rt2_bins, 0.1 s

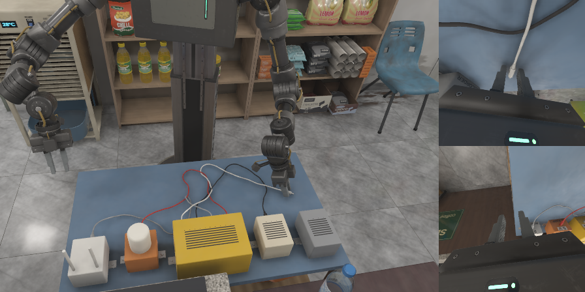R 557 -316 139, 34 16 -93, -43 91 0, 28. L 415 435 15, 8 37 -93, -98 20 0, 23. Base. Camera 1202 229 937, -73 -5 -69, -12 99 6

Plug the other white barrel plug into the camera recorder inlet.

0 128 128 128 128 128 128 189 128 128 128 128 128 128 254 128 128 128
